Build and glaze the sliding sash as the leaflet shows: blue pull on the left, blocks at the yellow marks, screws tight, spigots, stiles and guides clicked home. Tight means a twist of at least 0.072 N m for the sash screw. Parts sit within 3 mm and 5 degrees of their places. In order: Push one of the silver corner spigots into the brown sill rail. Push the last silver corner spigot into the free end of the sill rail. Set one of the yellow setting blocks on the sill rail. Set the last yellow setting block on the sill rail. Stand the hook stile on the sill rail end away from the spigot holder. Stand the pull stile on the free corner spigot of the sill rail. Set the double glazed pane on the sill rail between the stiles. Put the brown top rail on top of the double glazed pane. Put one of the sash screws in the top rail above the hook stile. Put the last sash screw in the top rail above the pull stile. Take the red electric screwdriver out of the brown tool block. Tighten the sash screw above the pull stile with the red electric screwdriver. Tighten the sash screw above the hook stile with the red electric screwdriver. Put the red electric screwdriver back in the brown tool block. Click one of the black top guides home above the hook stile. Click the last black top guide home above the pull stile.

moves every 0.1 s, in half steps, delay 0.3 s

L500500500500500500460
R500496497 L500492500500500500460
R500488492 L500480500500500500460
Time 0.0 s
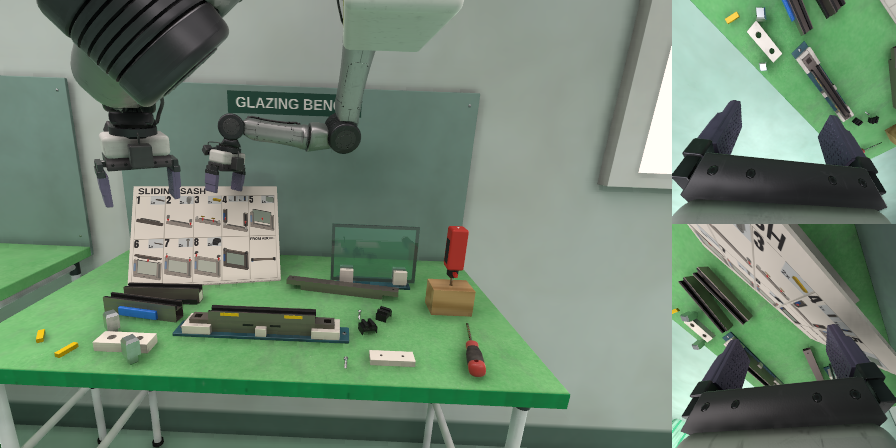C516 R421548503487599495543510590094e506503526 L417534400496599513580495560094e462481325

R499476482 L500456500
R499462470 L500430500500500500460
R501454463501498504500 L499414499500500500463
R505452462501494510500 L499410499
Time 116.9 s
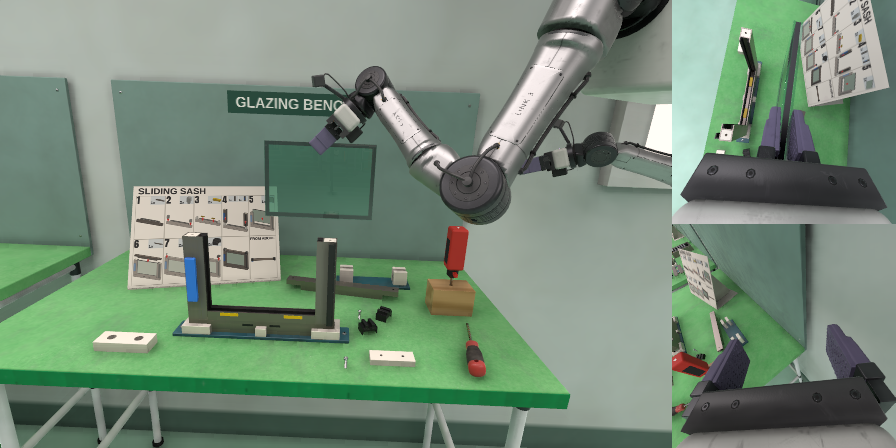C516 R644523515424534555559500581094e756521466 L488512451429571502502500600012e561523394

L428502425e482478464
L437502435e483480471
L457506455
L475506474
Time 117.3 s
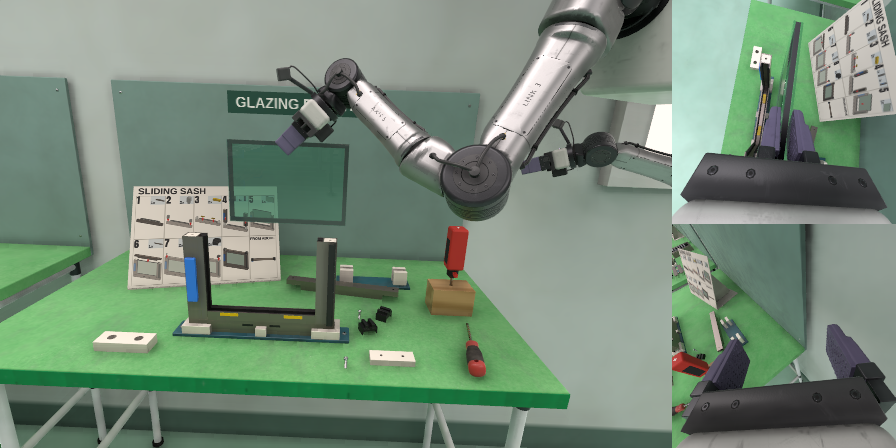C516 R644523515424534555559500581094e756521466 L471512434429571502502500600012e557519385

L492504491
L499502499
hold
hold
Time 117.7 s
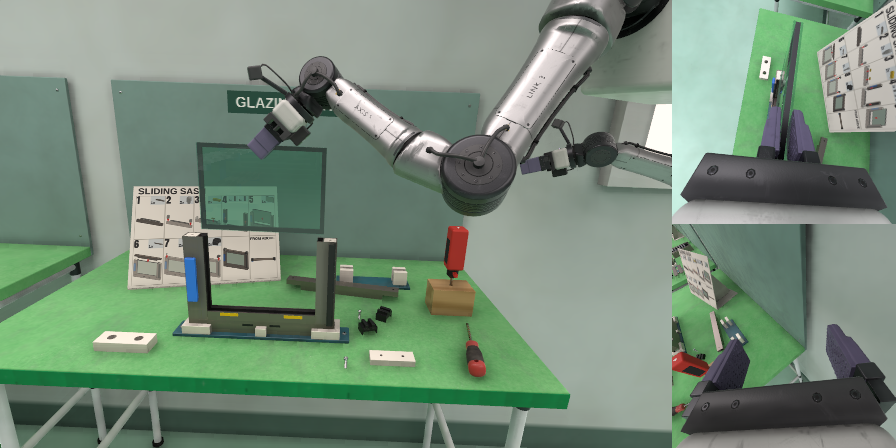C516 R644523515424534555559500581094e756521466 L462513424429571502502500600012e554516381

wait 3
L499496501
hold
L497494500
hold
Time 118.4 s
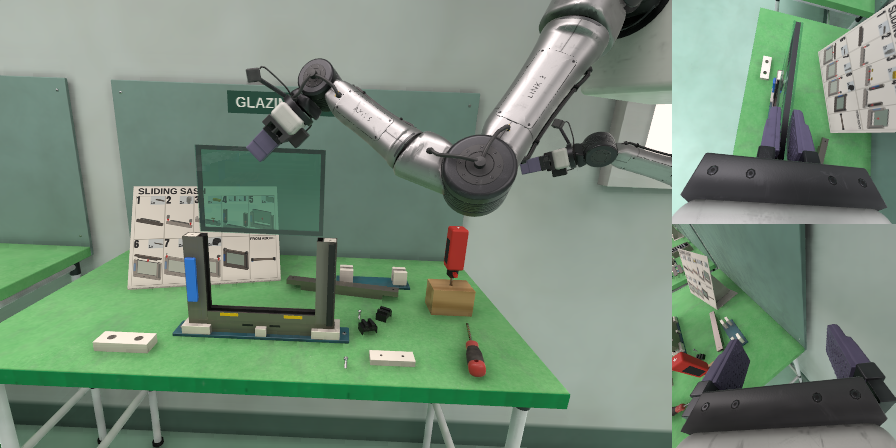C516 R644523515424534555559500581094e756521466 L462514424429571501502500600012e555516380

hold
hold
L497498500500500494500
L493500501499500490500
L493502501
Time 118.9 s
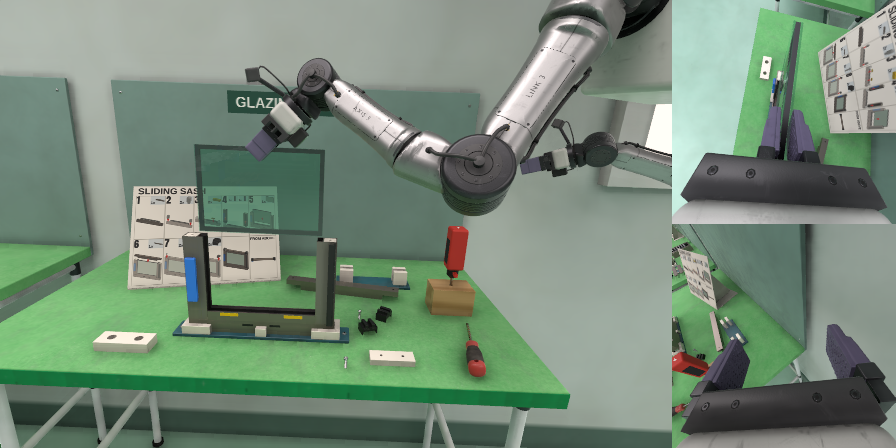C516 R644523515424534555559500581094e756521466 L461514424429571501502500600012e554516381

L497506500
L501512499
L499508499
L492500500
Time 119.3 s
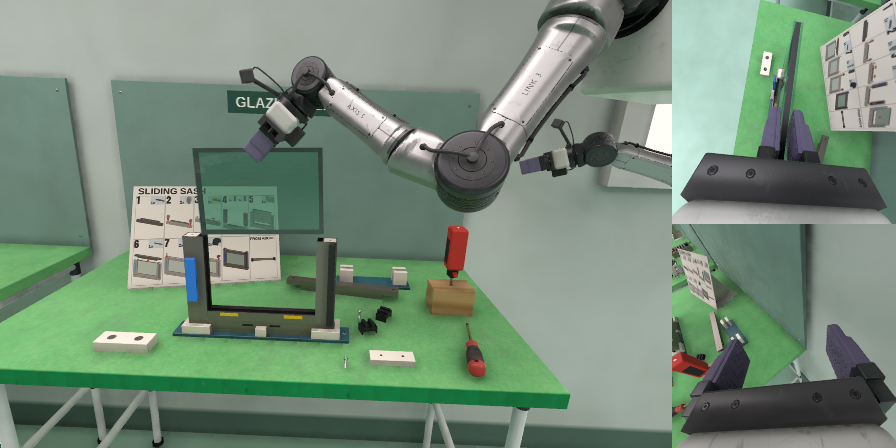C516 R644523515424534555559500581094e756521466 L460515424432574501502500600012e552515381

L489496500
L494498500
L503500500500500503500
L507502499500500506500
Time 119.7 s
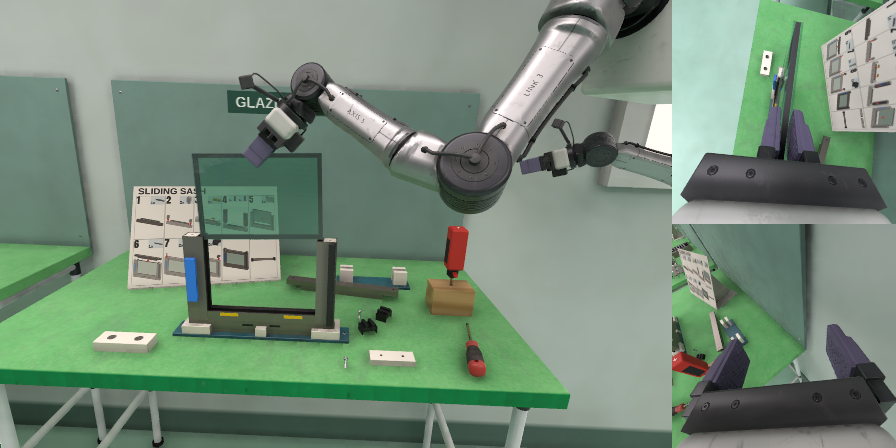C516 R644523515424534555559500581094e756521466 L459517424432574501502500600012e553515381

L508504500500500506500
L508504500501500504500
L508504500
L504502499
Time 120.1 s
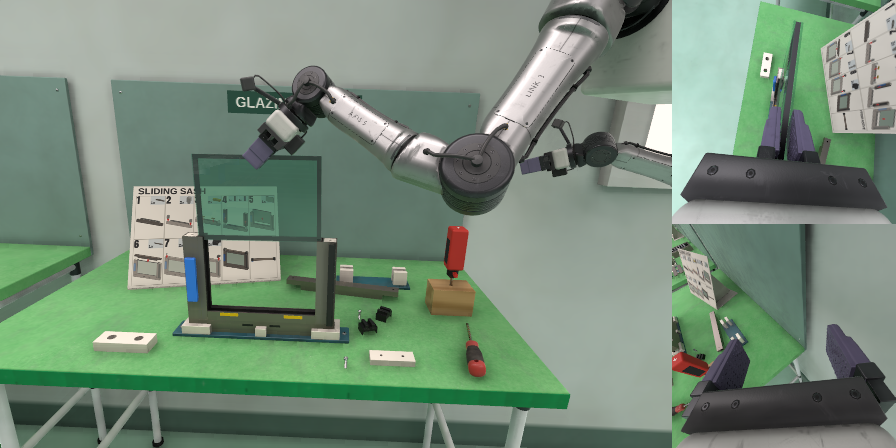C516 R644523515424534555559500581094e756521466 L460518424431572501502500600012e554516381

hold
hold
hold
L500506500e506506506
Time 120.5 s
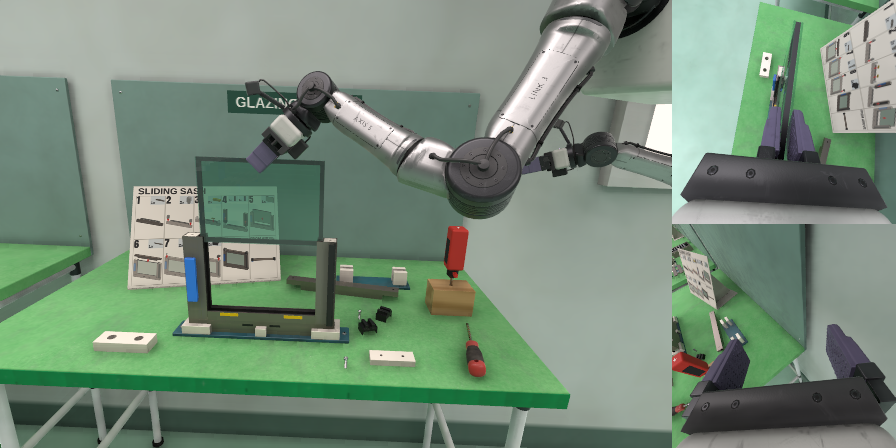C516 R644523515424534555559500581094e756521466 L461520424430571501502500600012e556517380

L500520500e511510506
L501542501e518514505
L501558501e523514503
L500572500e525514503
L500576500e524514505
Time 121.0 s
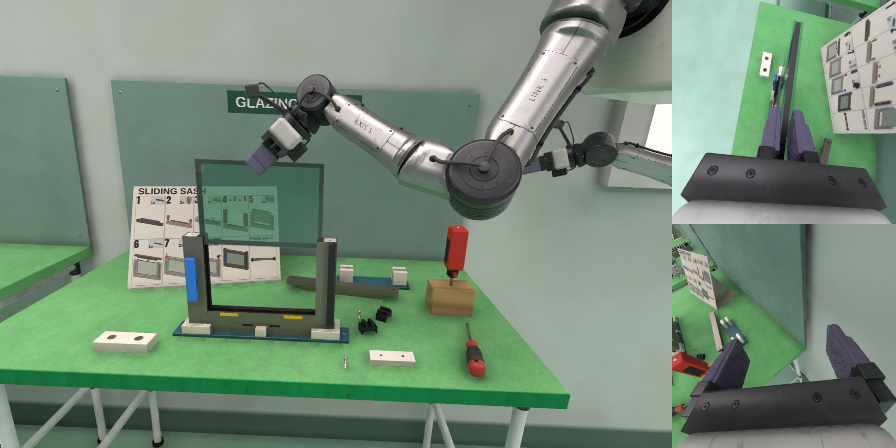C516 R644523515424534555559500581094e756521466 L461522424430571501502500600012e557518381

L501576501e521514507
L503574500e520514509
L500570500e515512510
L500566500e513508510
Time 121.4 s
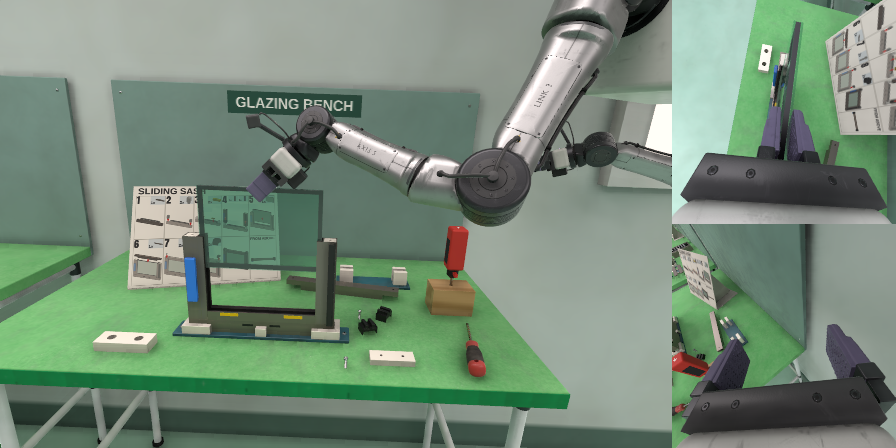C516 R644523515424534555559500581094e756521466 L461536424429571502502500600012e562521382

L500552500e510506510
L501540501
L500530500
L500526500
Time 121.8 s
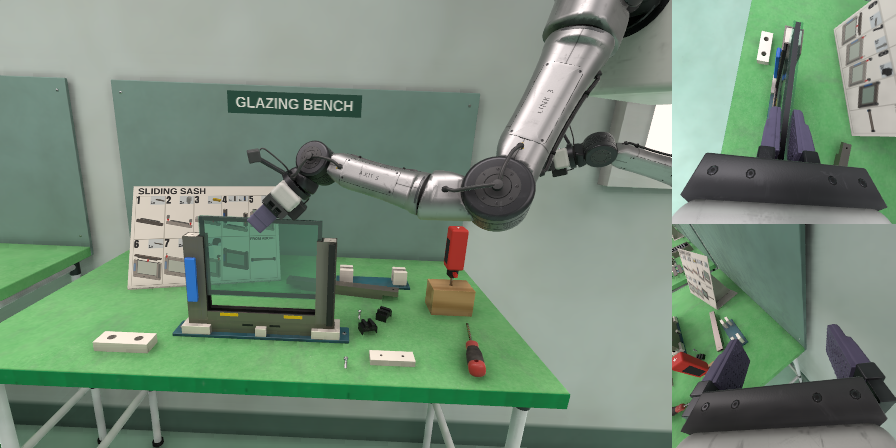C516 R644523515424534555559500581094e756521466 L461552423429571501502500600012e565523384

L500518500
L500510500
L499502501
hold
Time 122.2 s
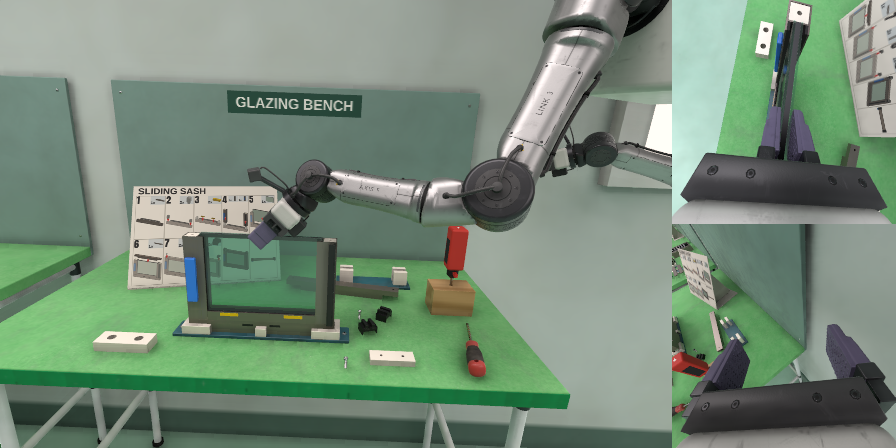C516 R644523515424534555559500581094e756521466 L461560423430571501502500600012e566524386

hold
L500498500
L499500499500500500515
L499500499500500500507
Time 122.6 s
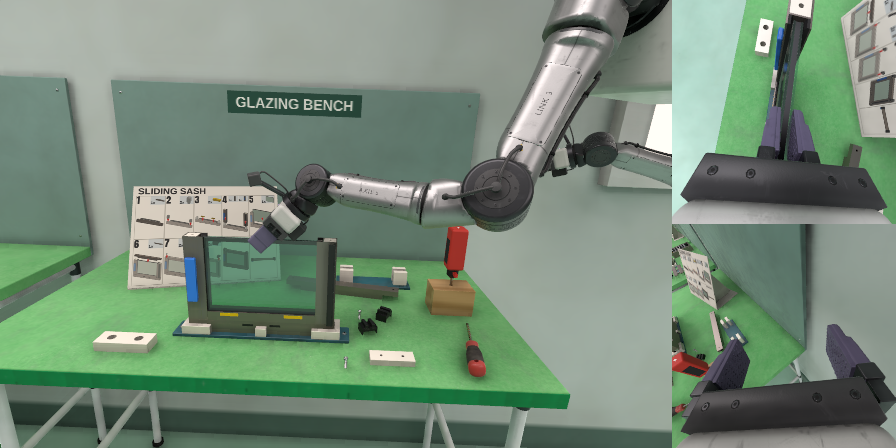C516 R644523515424534555559500581094e756521466 L461561424430571501502500600012e566524386

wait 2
L500498500
L504490501
L507480502
L511462500
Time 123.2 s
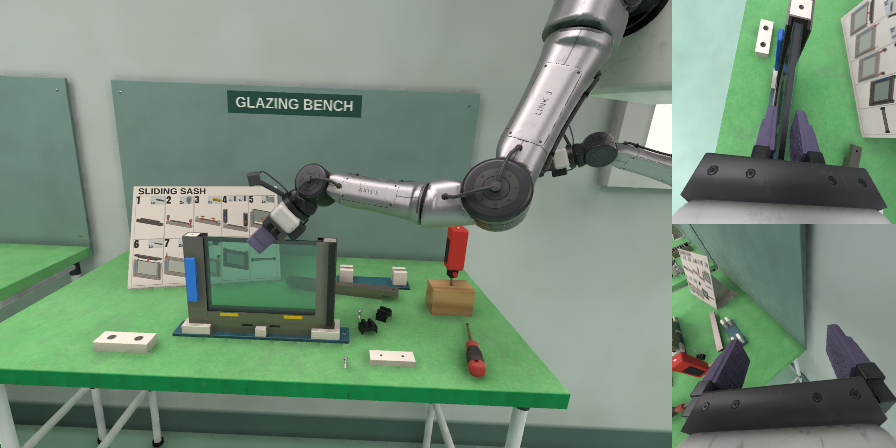C516 R644523515424534555559500581094e756521466 L461561423430571501502500600019e566524386

L517448500e509502486
L523436503e511502489
L530436510500500500529e510502493
L539438529499498499500e510506504
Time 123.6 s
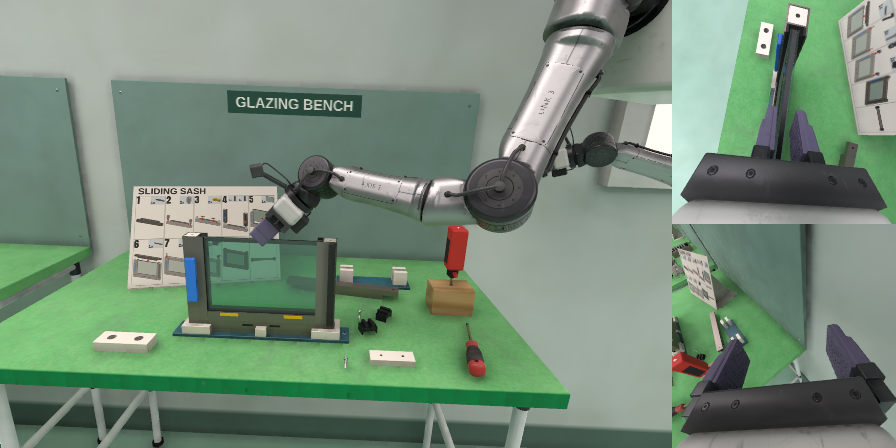C516 R644523515424534555559500581094e756521466 L463555424430571501502500600019e567524384

L552446548499496499500e514512520
L564456569499496499500e519518537
L574468579e525520546
L576488585499498499500e530522551
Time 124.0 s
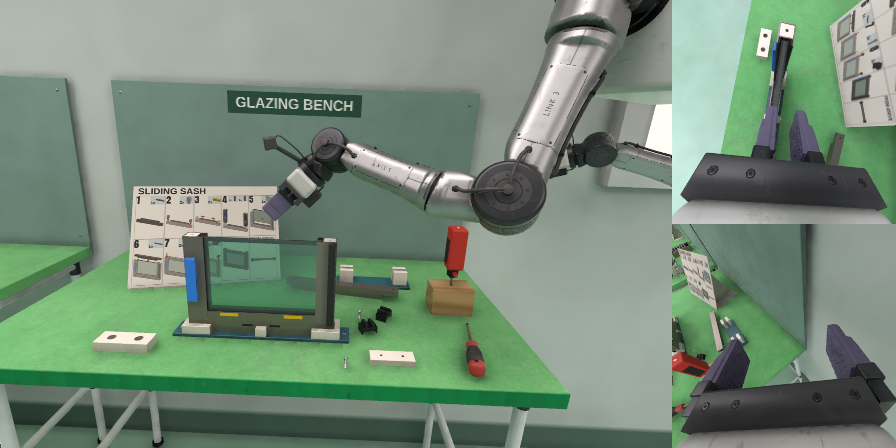C516 R644523515424534555559500581094e756521466 L471541429430571500501501600022e570525384

L578504586e534520553
L574524585499500499500e542520549
L571542579497502500500e545518543
L564562572497504500500e548516535
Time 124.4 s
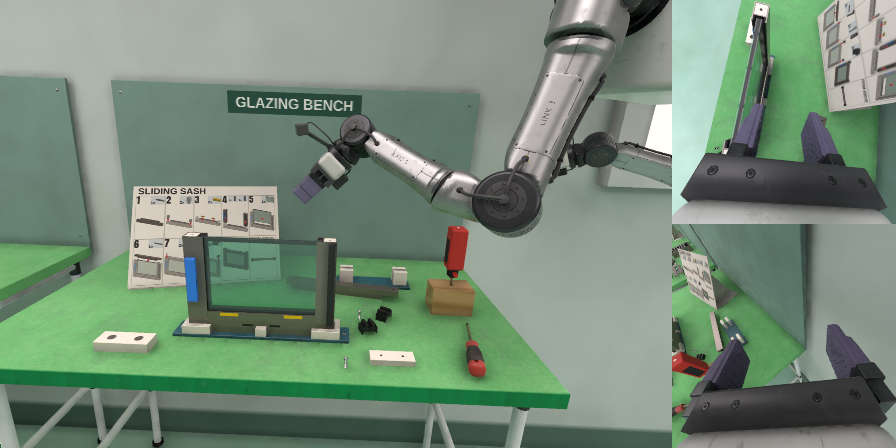C516 R644523515424534555559500581094e756521466 L484537443430572498499502600048e574529391

L557576565500506500500e546512528
L551588556500506500500
L546596550500508500500
L539602543501508501500
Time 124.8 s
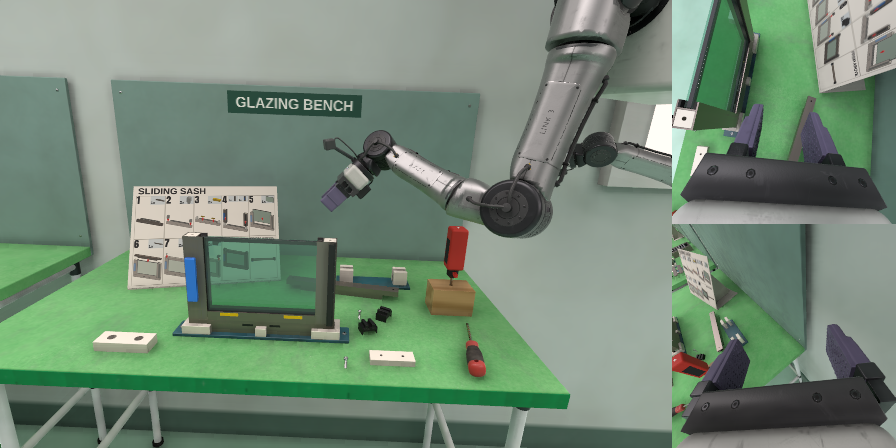C516 R644523515424534555559500581094e756521466 L498547459430572499501503600048e583532400

L533606537501510501500e525506515
L529610533503512500500e520504514
L526610530503512500500e510502516
L521606524503512500500e501500518
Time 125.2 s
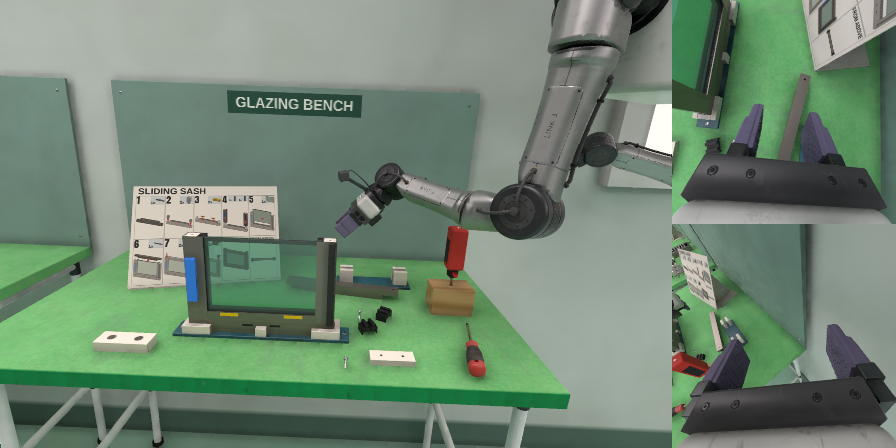C516 R644523515424534555559500581094e756521466 L507567469430571502506503600048e590534404

L519600520503514500500e497498520
L515578516503512500500e495498518
L510550510
L504522504
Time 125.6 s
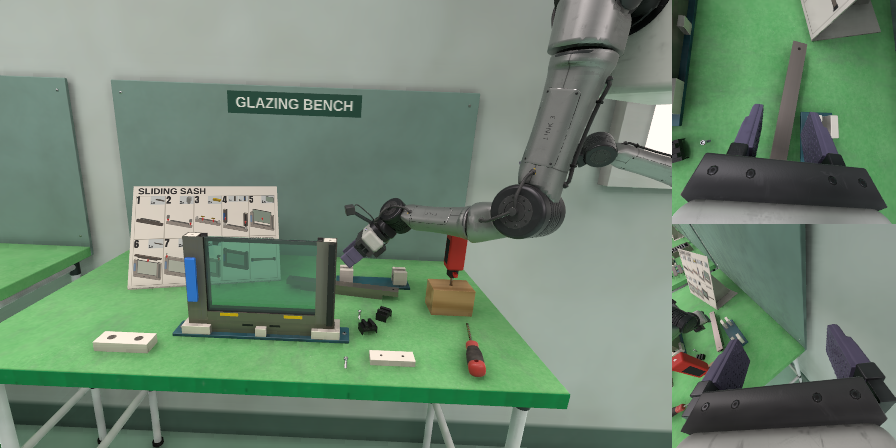C516 R644523515424534555559500581094e756521466 L512592476430571510516501599048e592534409

L500506500500502500500
hold
hold
L499506501
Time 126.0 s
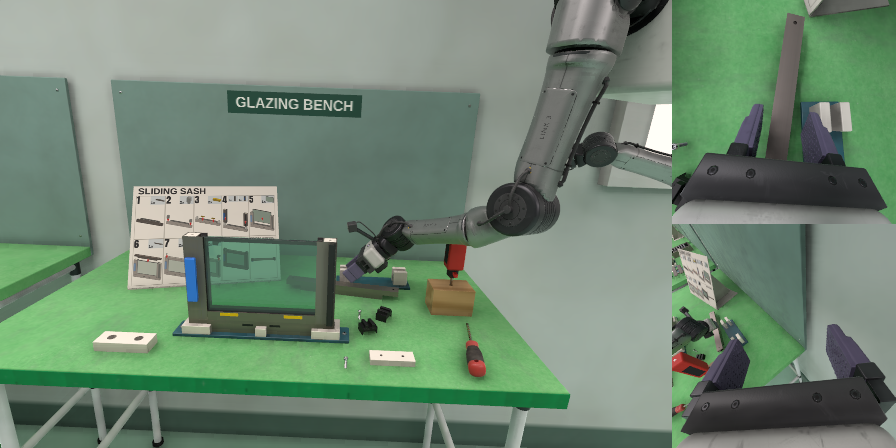C516 R644523515424534555559500581094e756521466 L514599477430571513519501598048e592534411

L496512501
L491522503
L489532503
L489538503501500499500
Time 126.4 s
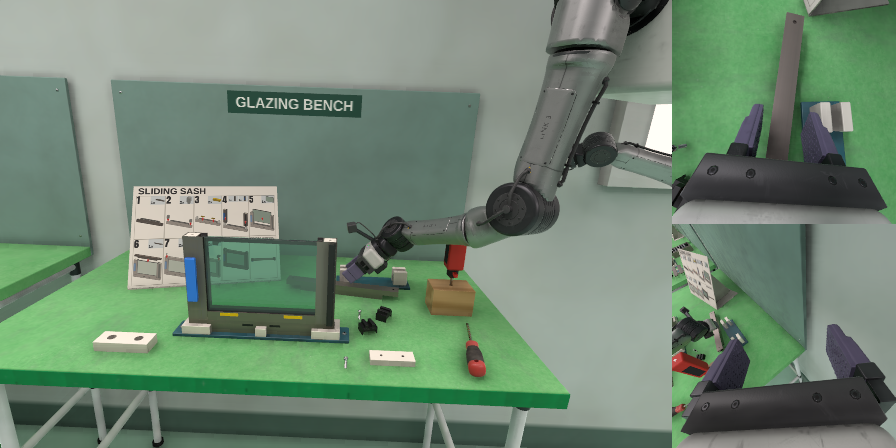C516 R644523515424534555559500581094e756521466 L513600477430571513520501598048e591534411

L489538503
L492528500
L494518500
L497508500
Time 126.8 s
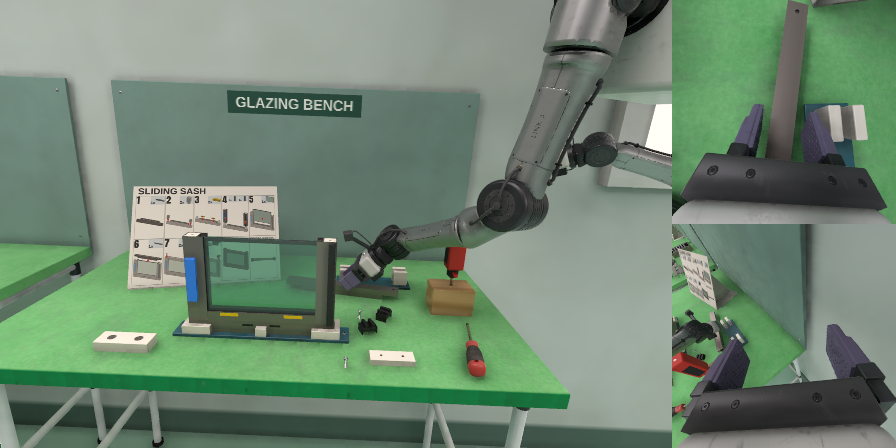C516 R644523515424534555559500581094e756521466 L511606478431571514519500598048e588533415

hold
hold
L500500500500500500460
L500500500500500500460
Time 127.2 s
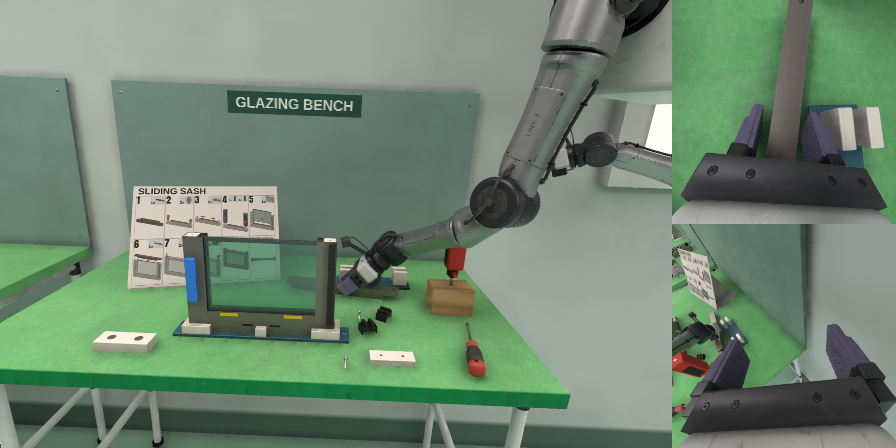C516 R644523515424534555559500581094e756521466 L510609478431571514519500598048e586533418

L500500500500500500460
hold
L500500500500500500460
L500500500500500500464
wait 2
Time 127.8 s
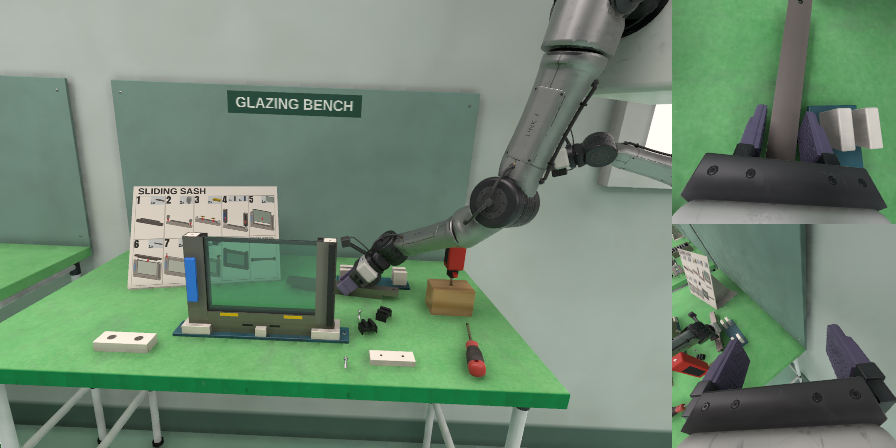C516 R644523515424534555559500581094e756521466 L510609478431571514519500598036e586533418

hold
L500494500
L500486500
L500472500
L500464500
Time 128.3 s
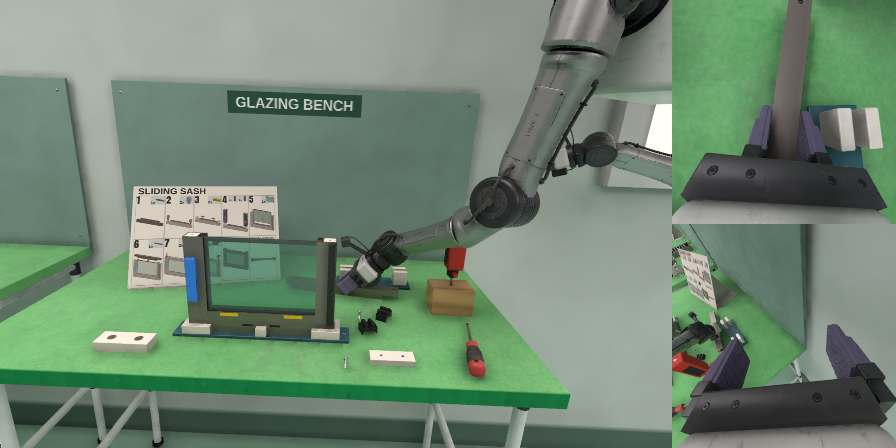C516 R644523515424534555559500581094e756521466 L510609478431571514519500598030e586533418

L500468500
L500478500
hold
L500496500
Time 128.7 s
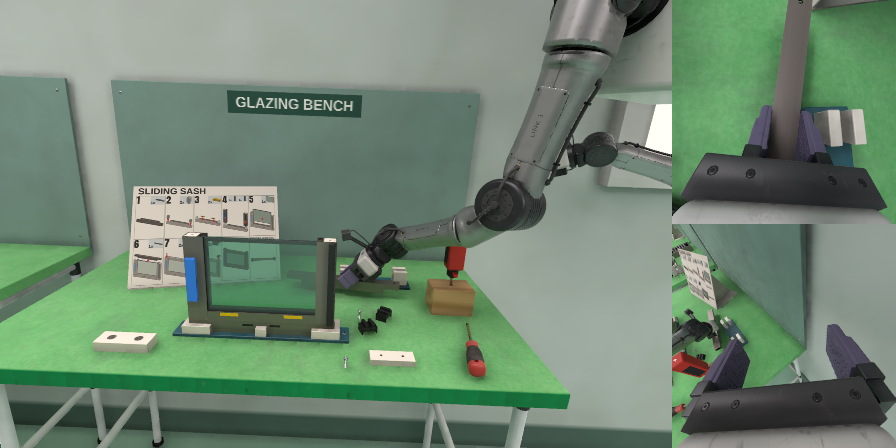C516 R644523515424534555559500581094e756521466 L510604478431571514519500598030e587533415

hold
hold
L497484497500498500500
L493464493
L486434486501496501500e509504472
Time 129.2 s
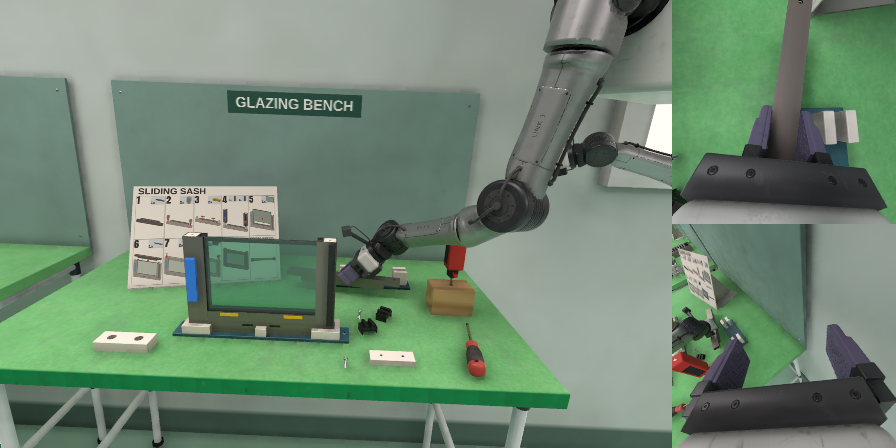C516 R644523515424534555559500581094e756521466 L510602478431571514519500598030e588533414

L481410477501496501500e509502463
L478396471499494501500e502500459
L471392467499494501500e489498460
L465394461500494500500e482496462
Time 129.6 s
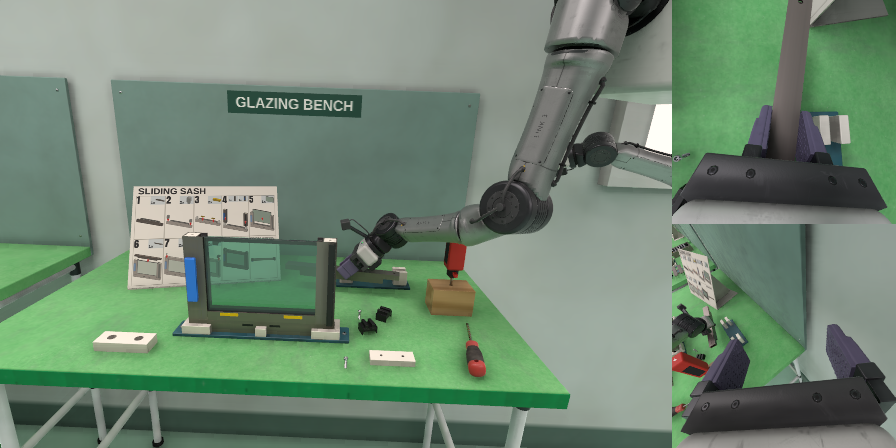C516 R644523515424534555559500581094e756521466 L509595476431571513518499598030e588534410

L461396454500494500500e475494463
L456404448499494501500e469490463
L449410441500494503500e464488463
L440422433500494503500e461484460
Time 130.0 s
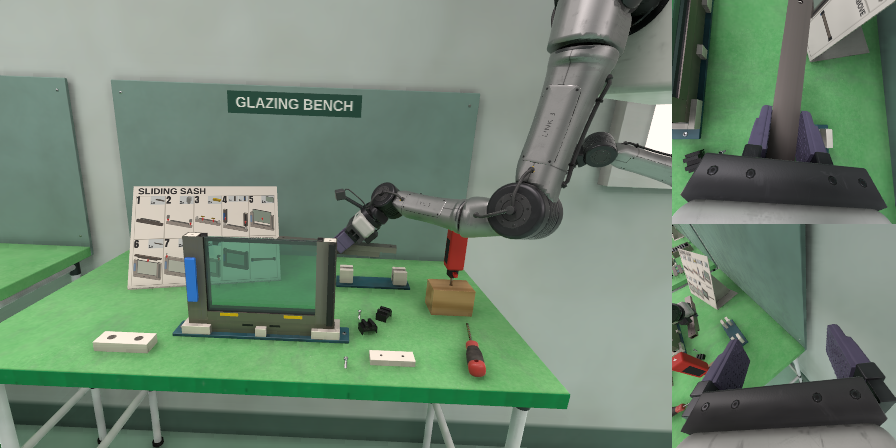C516 R644523515424534555559500581094e756521466 L504573470430571510514499599030e587533402

L436436425500494500500e457482458
L429452418500494500500e457478455
L426464415500494500500e458476454
L425480411499494501500e461476454
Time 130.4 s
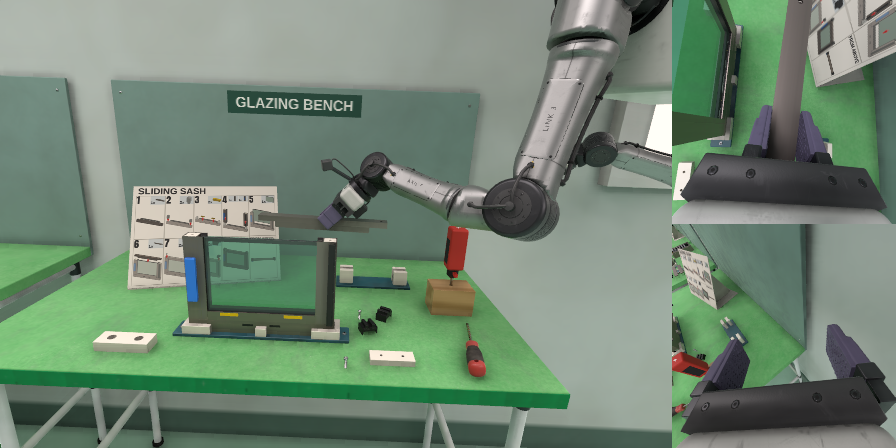C516 R644523515424534555559500581094e756521466 L494555458430571507510500599030e581531394

L425494411499494501500e465476458
L429502415500494503500e468476464
L435506424501494501500e472476468
L456510446500496500500e481484480
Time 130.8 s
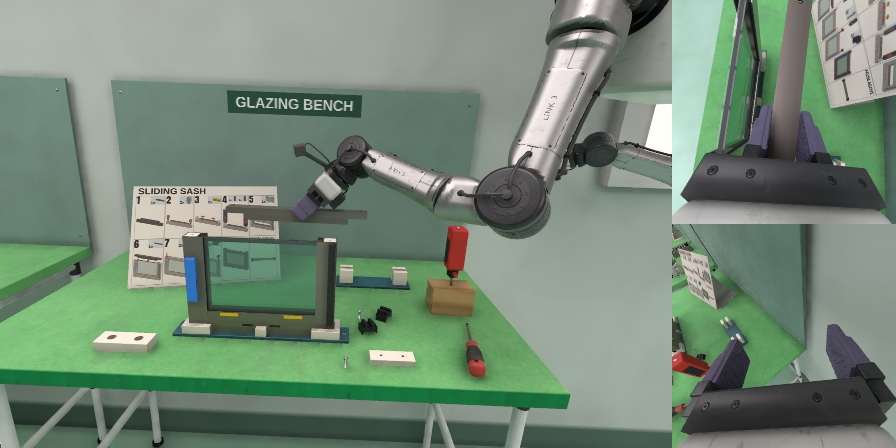C516 R644523515424534555559500581094e756521466 L479548440430571504506500600030e572526384

L474510467e489492491
L490508487
L497506497
hold
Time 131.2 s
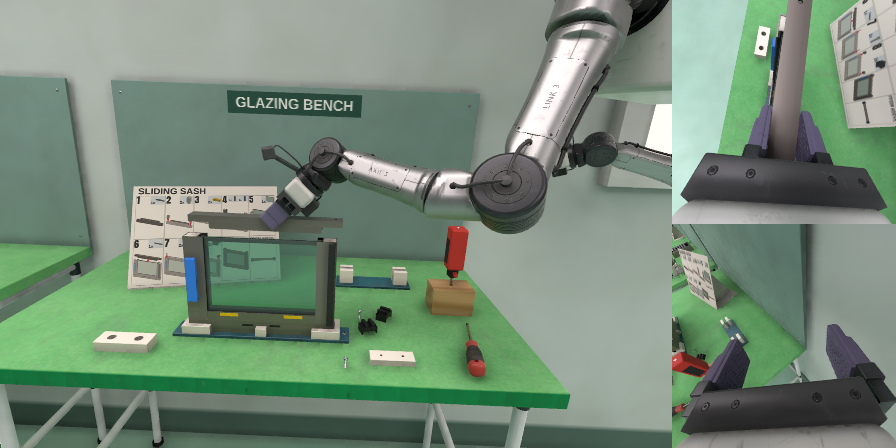C516 R644523515424534555559500581094e756521466 L466549425429571502502500600030e566522378

hold
hold
L499500501
L497504503
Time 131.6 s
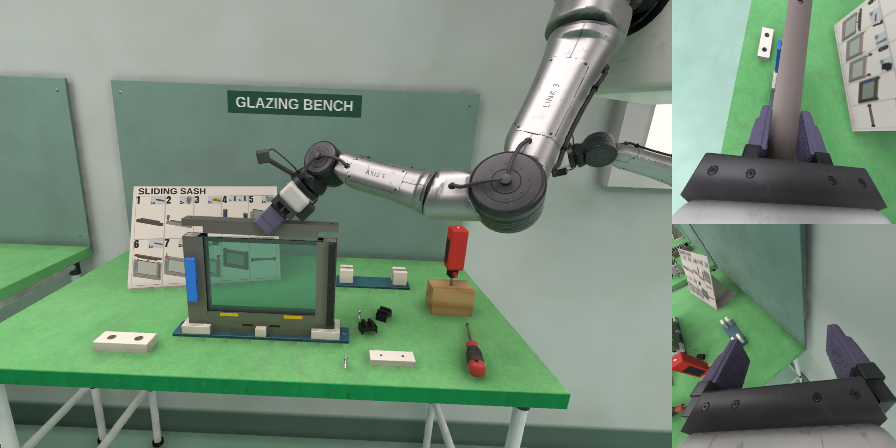C516 R644523515424534555559500581094e756521466 L465550423429571501502500600030e566522378

L499508501
L500512500
L500518500
L500522500
L500520500
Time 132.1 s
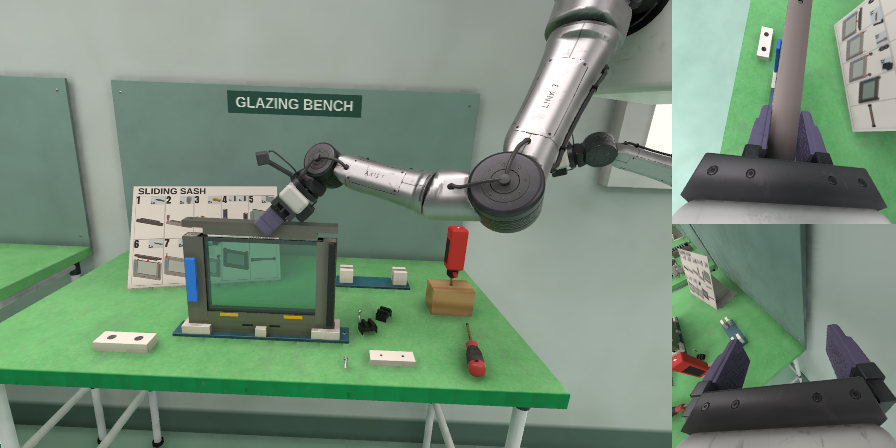C516 R644523515424534555559500581094e756521466 L465551424429571502502500600030e566522378

L500514500
L500506500
L500504500
hold
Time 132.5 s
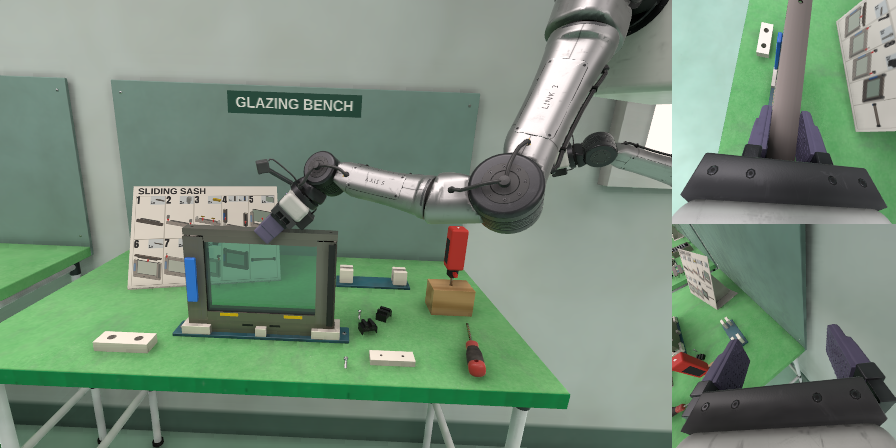C516 R644523515424534555559500581094e756521466 L465556424429571501502500600030e566522379

hold
L500502500
L500500500500500500514
L500500500500500500507
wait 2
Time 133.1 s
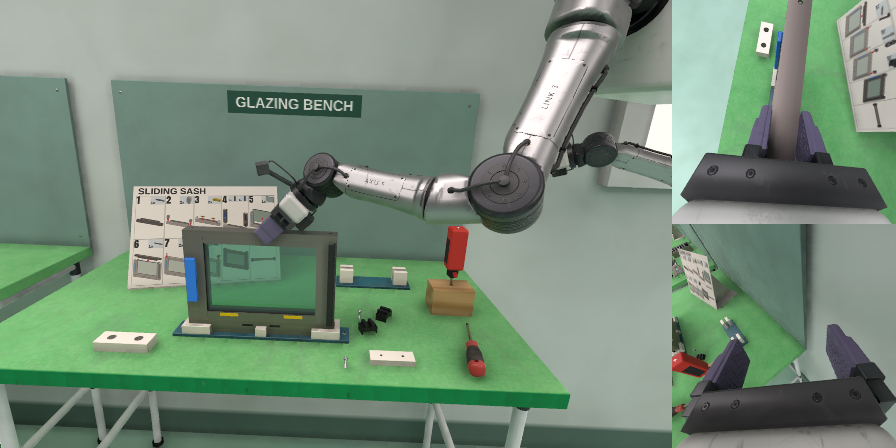C516 R644523515424534555559500581094e756521466 L465556424429571502502500600030e566522379

L500498500
L500490500
L500478500
L501458499500498500500
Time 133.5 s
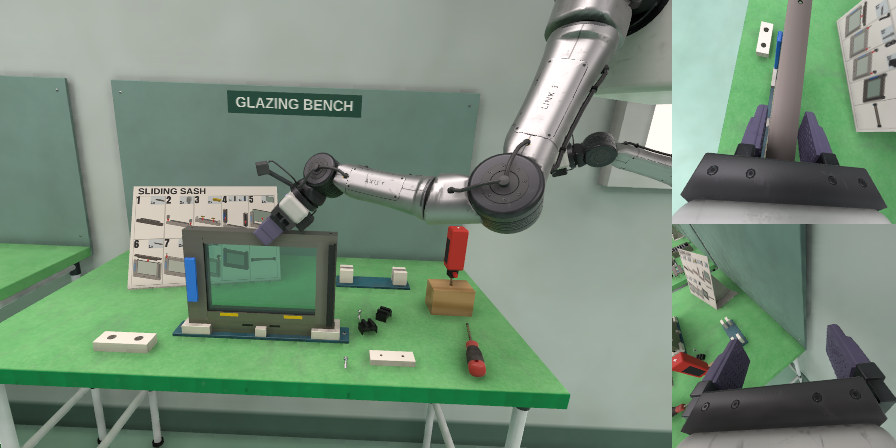C516 R644523515424534555559500581094e756521466 L465556424429571502502500600037e566522379

L504440496500496500495e497496494
L517424489500490500500e504500493
L531416481499484501500e511502492
L553422468497478503500
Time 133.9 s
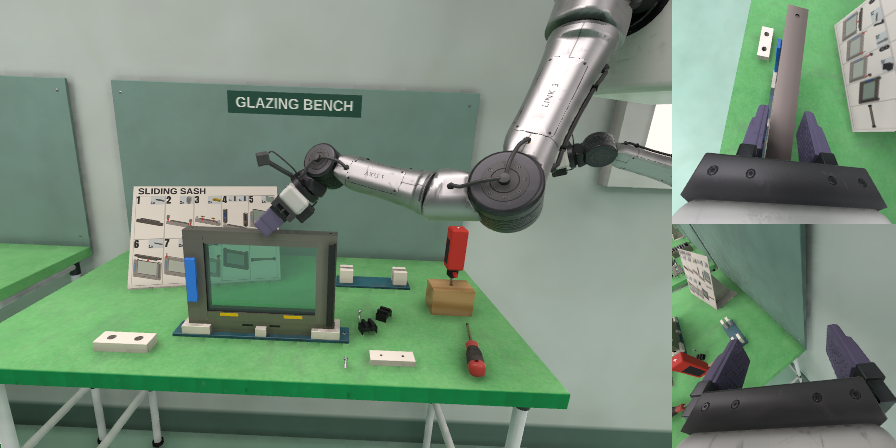C516 R644523515424534555559500581094e756521466 L465550424429570501501500600033e566521378

L569434459499474504500
L586462450499472504500
L591490448499472504500e578522483
L590526446499472501500e592524489
